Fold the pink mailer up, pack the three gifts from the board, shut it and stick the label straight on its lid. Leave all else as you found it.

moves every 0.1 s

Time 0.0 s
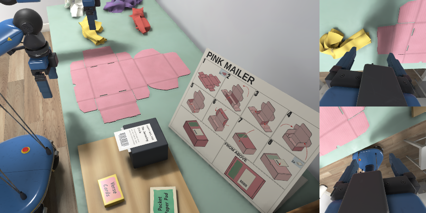C543 R407646432500600500511500401094e333612412 L420649553500600500511500401094e345602529

hold
B502499502
B506495507
B513491513
B519487519
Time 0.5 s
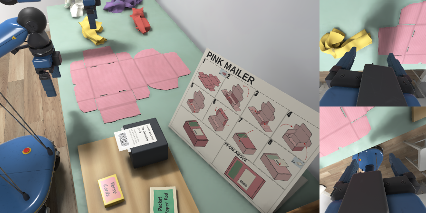C543 R411645433501600500514500401094e337612412 L420648555500600500514500401094e346602528

B524484524
B528481528
B532479531
L500500500 B533478532
B533479533
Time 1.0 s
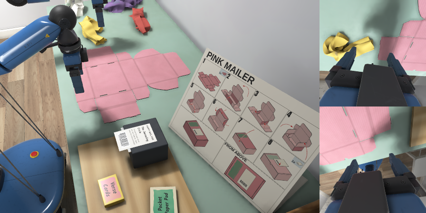C543 R432646438500600500525500403094e359612409 L428649561500600500525500403094e356602526

B531480532
B528481529
B525483525
B520487520
B514490514
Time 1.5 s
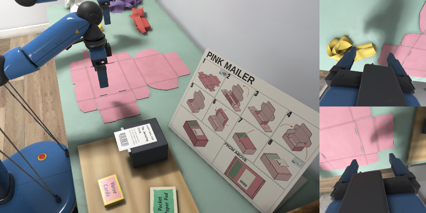C543 R448646445500600500535500406094e380612409 L432649567500600500535500406094e364602525

B507494508
hold
hold
hold
hold
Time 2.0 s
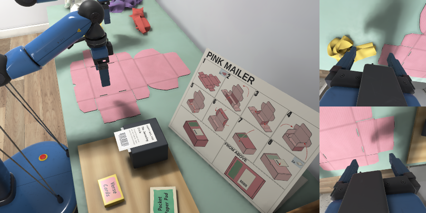C543 R448646446500600500535500406094e382612409 L431648567500600500535500407094e365602525

hold
hold
hold
hold
hold
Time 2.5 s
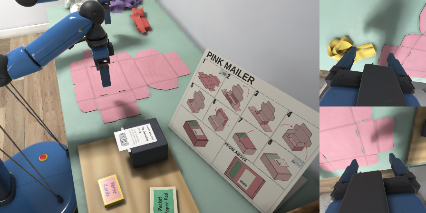C543 R449646446500600500535500406094e382612409 L432649567500600500535500406094e365602525

R513509501501500500460 L506508490499500500460
R528521502501500501460 L514519479498500499460
R541530503502500501460 L521527469498500499460
R549536504503500501460 L524532463498500499500
R551537504503500500460 L525533462498500499460
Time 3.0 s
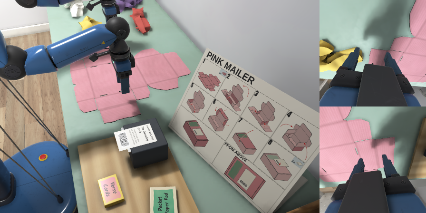C543 R468661448498600504535504406054e394609413 L442662553501600497535497407069e368602521

R548535503503500500460 L522532463497500499460
R538527502502500500460 L517525470497500498460
R527518502501500499460 L512517480498500498460
R514509502501500499500 L506508490499500499460
L502501497500500500460
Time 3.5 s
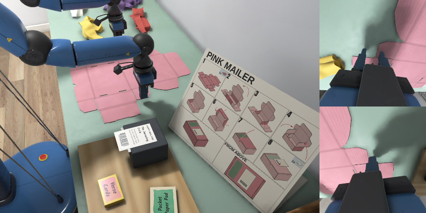C543 R483672449497600506535507407000e411599417 L449672541502600493535493407031e374599518

R500499500 L500499500500500500461
hold
hold
hold
R502509501 L501509501500500499500
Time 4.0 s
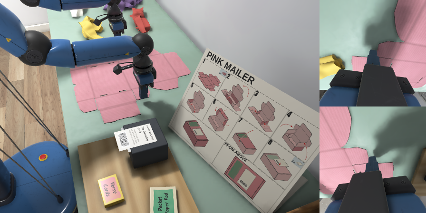C543 R483672449497600506535507407000e411600417 L449672541502600493535493407000e374599518

R503517501 L502517501
R502516501 L501515500
R500510501 L500509499
R499504501 L500504498
R499504502 L501503497
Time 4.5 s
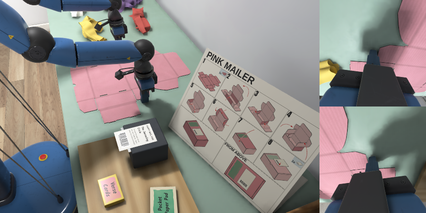C543 R484678449498600506535507407000e414597418 L449678541503600494535493407000e376598518

R498504505 L502503495
R497503507501500500500 L502503493
R497503507 L502502493
R498501506 L502500494
R498495505 L502494496
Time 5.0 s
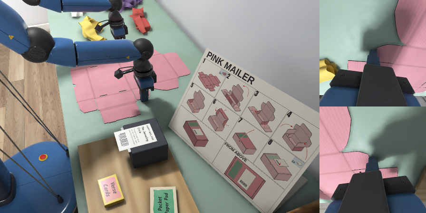C543 R484678451498600506535506407000e413598419 L450677539502600494535494407000e376598517

R498488505 L502487496
R497481507 L502481493
R495478510 L502478490
R493479513 L504479486
R494484513 L504484487
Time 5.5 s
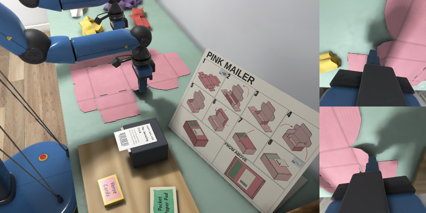C543 R482667455499600506535506407000e410599419 L451667536503600494535494407000e374599516

R500500498 L499500502
R506516482 L493516519
R507526481 L493526519
R504528491 L497528509
R499518501 L500518499
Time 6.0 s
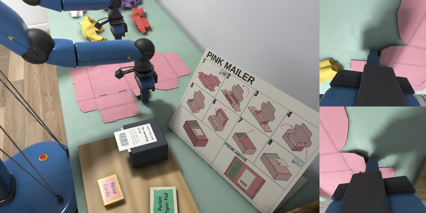C543 R484677449498600507535507407000e413598418 L449677541502600493535493407000e375598518

R496504508501500500500 L502504492500500499500
R495491512506500502500 L504490488494500497500
R496481513512500504500 L504481487488500496500
R494476517513500505500 L506476484487500495500
R491477522511500504500 L508477478489500496500
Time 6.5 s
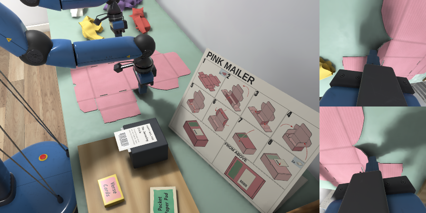C543 R482669457492597522534524409000e412599417 L452669534509597478534476409000e373599519

R489483526506500503500 L509483473
R489490529 L510490471
R490497529500500500500 L511497471
R490503528499500499500 L511503472501500500500
R491510525 L509510475
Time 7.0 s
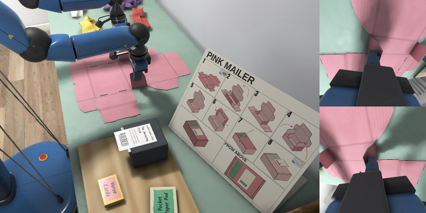C543 R476667472491597525534526410000e410599421 L458667519510597476534474410000e375599513

R492514521 L507514479
R493518517 L506517482
R494519515 L505519485
R496515511 L504515489
R497510508 L503510492
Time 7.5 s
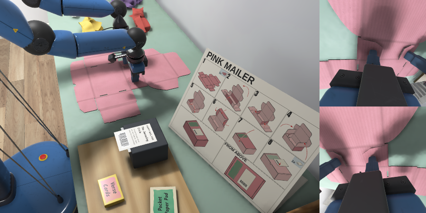C543 R473675480491597524534526409000e411597427 L461675511510597476534474410000e379597510

R498505504 L501505496
L501504497
hold
hold
hold
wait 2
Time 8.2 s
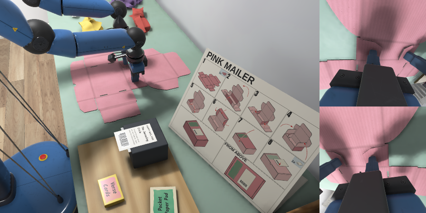C543 R473675480492597524534525409000e412596427 L461675510510597477534475409000e380596510

R499502501500500501500 L500501499
R501487496497500500500 L498486504503500502500
R504469488493499498500 L495469512507500503500
R507456480490500496500 L492456520511500504500
R503454475488500495500 L487454521512500505500
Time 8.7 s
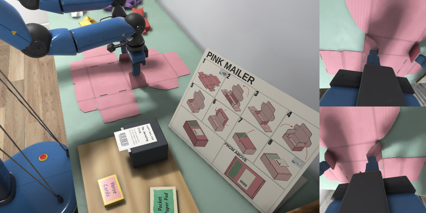C543 R475662474496599512535513407000e409598426 L459661517505599489535488407000e377598509

R483469477491500497500 L473470506508500503500
R461489480 L457489491
R452498477 L448498487
R451500473 L445500490
R457505465 L445505499
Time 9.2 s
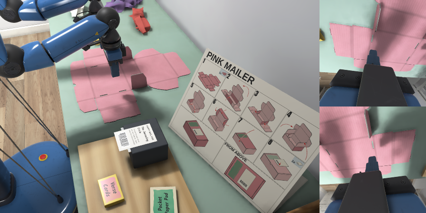C543 R454657461498600507535507407000e391609416 L434656513504600493535492407000e357609505

R465510458 L446510509
R471513454 L447513516
R473514453 L449514519
R475517456 L453518518
R477521462 L458521515
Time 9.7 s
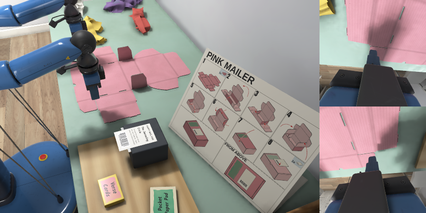C543 R439665436498600507535508407000e369615401 L407665521503600493535492407000e331615502

R484522474 L471522509
R491520487 L485520504
R497513496 L495513501
hold
R500500500
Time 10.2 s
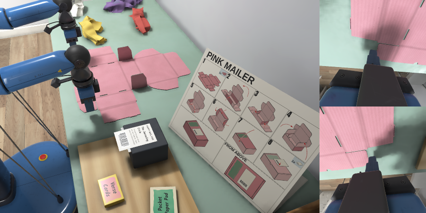C543 R436672431498600507535507407000e362615398 L401672523503600493535493407000e324615499

hold
hold
hold
R499509501 L500509500
R499518501 L500518500501500501500
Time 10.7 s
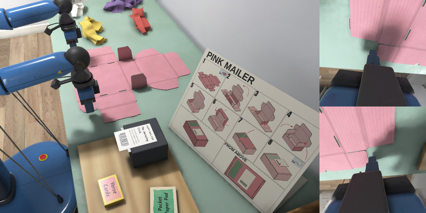C543 R435674431498600507535507407000e362615398 L400674523503600493535493407000e324615499

R500517501 L500516500
R500510501 L500510500
R499504501 L500505499
R499503502 L501502497
R498503505 L502503495
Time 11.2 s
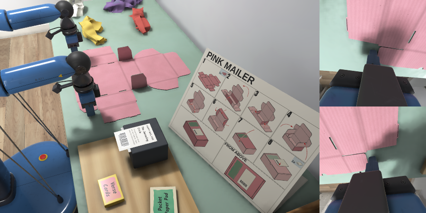C543 R435678431498600506535506407000e362615398 L401678522502600495535494407000e324615499

R497503507 L502502494
R497502507 L502502494
R498500505 L502500495
R498494504 L501494496
R498487504 L502487496
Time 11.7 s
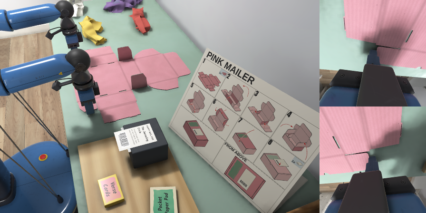C543 R434676433498600506535506407000e362615398 L401676521502600495535495407000e324615499

R498481507 L502481493
R496479509 L503478490
R495479513 L504479487
R495484513 L504484487
R501499498 L499499503
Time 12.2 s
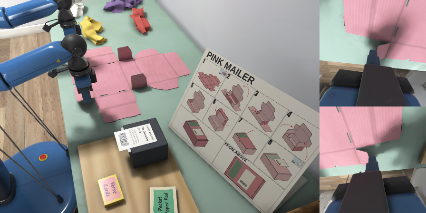C543 R433666437498600506535506407000e363615398 L403666517502600495535495407000e325615500

R507515482 L493516519
R507526482 L493526519
R503529491 L497528509
R499518501 L500518498
R497504508501500500500 L503504491499500499500
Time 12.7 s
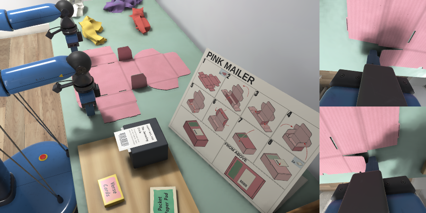C543 R435678432497600507535507407000e362615398 L401677522502600494535493407000e324615499

R496490511506500502500 L504490488494500497500
R495481512511500504500 L505481488488500495500
R493477516513500504500 L506477484487500495500
R491477522511500504500 L508477478489500496500
R490483527506500503500 L509483473
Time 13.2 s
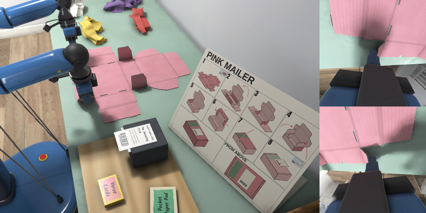C543 R431667441491597525534526410000e362615398 L404667513510597476534474410000e324615499

R490489530 L511489471
R489497529 L511497471
R490503527499500500500 L510503472500500500500
R491509524 L508509475
R492514521 L507514479500500500500
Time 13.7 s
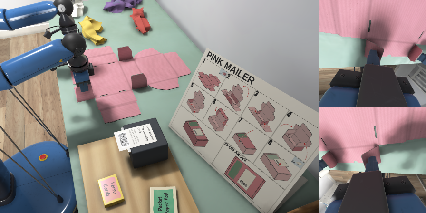C543 R426668456491597524534525409000e363615399 L410668498509597476534475410000e325615500

R494518518 L507518483
R495519515 L506519485
R496515511 L504515489
R497511507 L502510493
R498506504 L501506496
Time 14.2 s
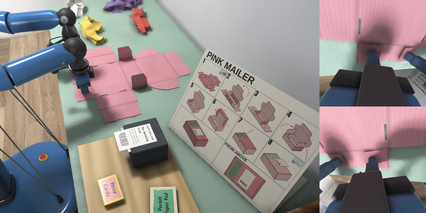C543 R424675462491597524534525409000e365615400 L412675492510597477534475409000e327615500

hold
hold
hold
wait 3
R499501502 L500501499
R501486496498500499500 L498486504502501502500
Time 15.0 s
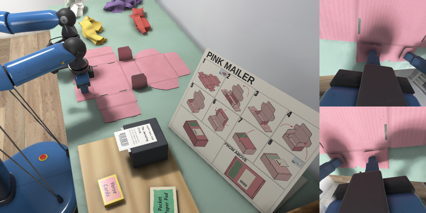C543 R424675462491597523534525409000e365615400 L412675492509597477534475409000e327615500

R504468488493500497500 L496468512507500503500
R507456480489500496500 L493456520511500504500
R507456477488500496500 L491455522512500505500
R505472485491500498500 L494471515508500503500
R502490495 L498490505
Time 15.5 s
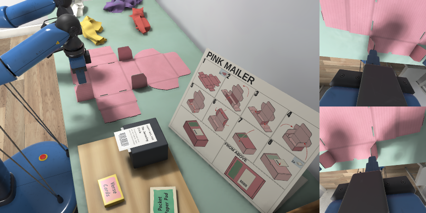C543 R426657453498600507535508407000e366615401 L409657500503600493535492407000e329615500

R501499499499500500500 L500499501501500501500
hold
hold
R497499498500494500540 L506499498499508497540
R494500497500487499500 L515499496498516494540
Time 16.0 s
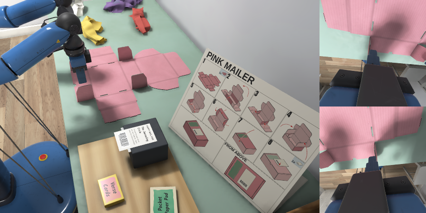C543 R426657453498600506538507408000e366615401 L410656500504600493530492405000e330615500

R492501496500481499500 L522500494498523492540
R491500495499476499500 L526500492497528490540
R490500495499474499500 L528499491496529489540
R490501495500474499500 L528500492496529489540
R490500494500474499500 L527502492497530488540
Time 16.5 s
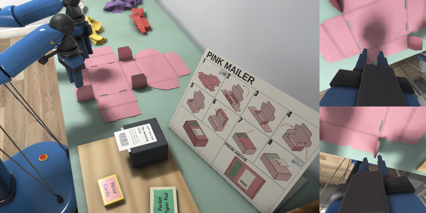C543 R421657450497600505574505433037e362615398 L424657496516597482478486404041e337614501

R489500494499474499500 L525505491497530488539
R489501494499473499500 L524508491496529489500
R489501495499473499500 L523511491496529489500
R489501495499474499500 L521516492497530488500
R490500494500474499500 L519518492497530488500
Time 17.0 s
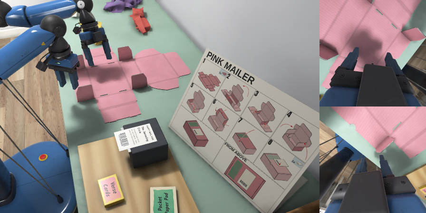C543 R415657447498600502598502478040e358614394 L437662492521591465427491433080e346613503

R489500494500473499500 L518519491497527490500
R489501495499474499500 L515520492497524491500
R490504495499475499500 L510521495498516494500
R492508495500477499500 L505521498499507497500
R495516497500483499500 L501519500500503498500
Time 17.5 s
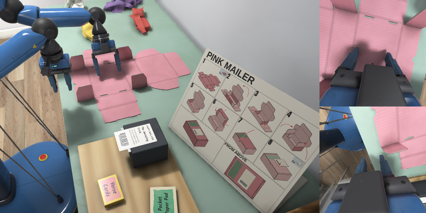C543 R410659444500600500596500527040e353614389 L445674488518587453407500464080e356610504

R499523499500490500500 L500516500
R502524501500496500500 L499512500
R505521502 L499512500501499500500
R509513503
R511504504 L498512500
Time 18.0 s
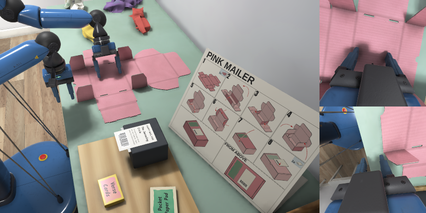C543 R411670444500600500593500536040e353613389 L445675488518586452406500465080e357609505

R511496504
R510492504
R513488505
R517485506
R520486508
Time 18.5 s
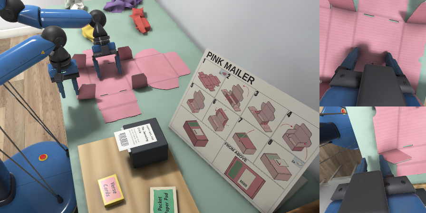C543 R416665446500600500593500536039e357614393 L445675488518586453406500465080e357609505

R523487509
R526490510
R525494509
R507497503
R487499496
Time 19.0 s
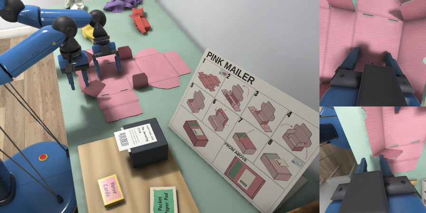C543 R424659449500600500593500536040e364615399 L445675489518586453407500464079e357609505

R478501497501500498500
R479505504502500496500
R484513520503500492500
R490521534504500489500
R497527539504500488500
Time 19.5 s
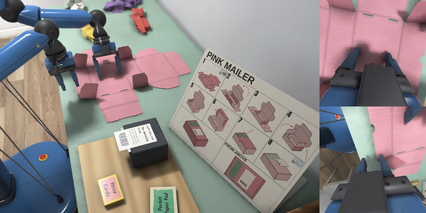C543 R414665456512599504593487535040e358614391 L445675489518586453407500464079e357609505

R503529536504500489500
R507523525504500493500
R509515514
R513501508
R516488507500500501500
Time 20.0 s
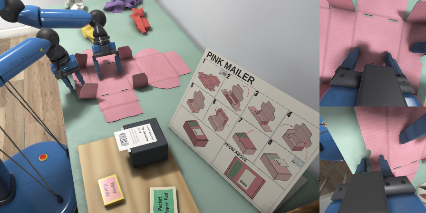C543 R417674468523597509591475534040e361615395 L445675489518586453407500464079e357609505

R519481507498500506500
R523480509496500511500
R526486510495500514500
R525493509494500515500
R518498506496500509500
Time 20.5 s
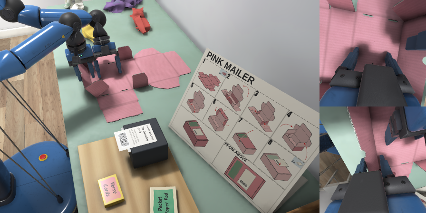C543 R426665472502600501593498536041e374613411 L445675489518586453407500464079e357609505

hold
hold
hold
R504501501500500500460
R506501501500499500500 L498510501502500500500
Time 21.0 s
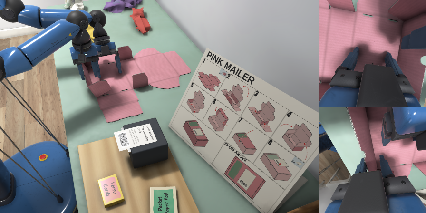C543 R428665472500600500593500536041e376613413 L445675489518586453407500464079e357609505

R505504501 L502502508507500502500
R504507500 L509493517513499505500
R502506501 L520484528518499506500
L529480537520499507500
L532486541519499507500
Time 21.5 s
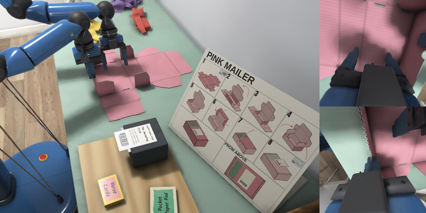C543 R430666473502600501593498537003e376613413 L453670500510596475407500463080e368604505

R497505497 L531494541518500506500
L517497537514500505500
L501497533510500504500
L492499528507500502500
L491499521505500501500
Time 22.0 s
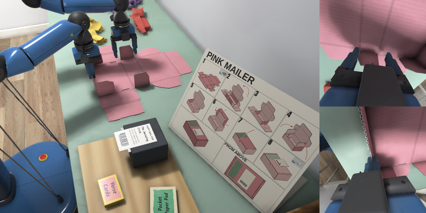C543 R430666473502600501593498537003e376613413 L459668520501600498407500463080e380596509

L491501510503500501500
L492503501
L493501497
L493496497
L493493497
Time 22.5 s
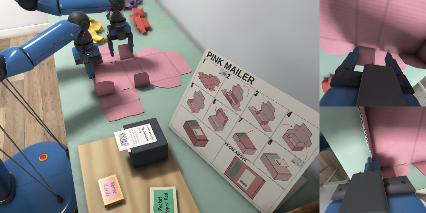C543 R430666473502600501593498537003e376613413 L454668521501600500407501463080e376600508

L492491497
L489490496
L487489494
L484490493
L483492493
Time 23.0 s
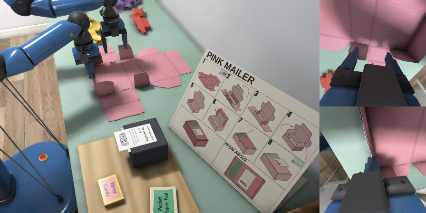C543 R430666473502600501593498537003e376613413 L448662519501600500407501463080e368604506

L482494493
L481496492
L481499492
L482502493
L484504494
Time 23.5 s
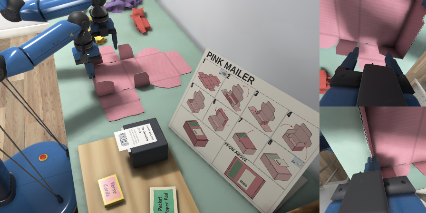C543 R430666473502600501593498537003e376613413 L437660515501600500407501463079e358609504

L485505493
R498505498499500502500 L486506494
L488507495
L492509497
L495510498
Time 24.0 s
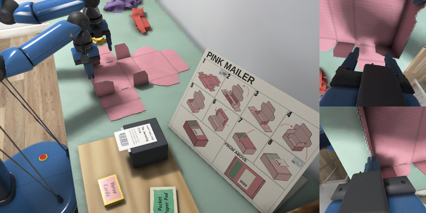C543 R429666473501600501592499540003e376613413 L433660512501600500407502463078e353610503

L496511499
hold
hold
L497500500
L499491503500499500500
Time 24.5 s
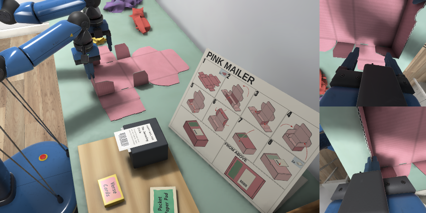C543 R429666473501600501592499540003e376613413 L432660512500600500407500463080e354610503

L499489517498496498500
L497494532495495497500
L502505538494496497500
L510513537494498497500
L519516528495500498500
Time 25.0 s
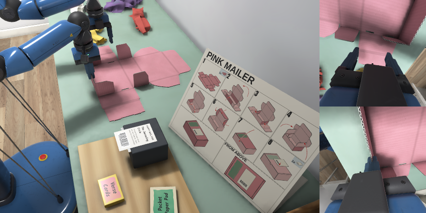C543 R430666473501600501592498539003e376613413 L433660528505600492409501458080e355610509

L523517518496500498500
L519513504497500498500
L514507492498500499500
L511501484499500499500
L510497478498500499500
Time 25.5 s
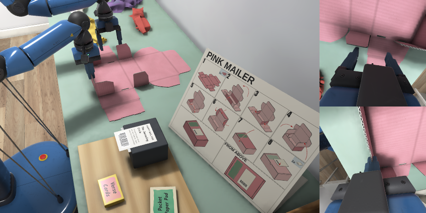C543 R430666473501600501592499539003e376613413 L442666528507599486409500458080e362606512

L511499475
L513504475
L512510477
L509515480
L508517483501500500500
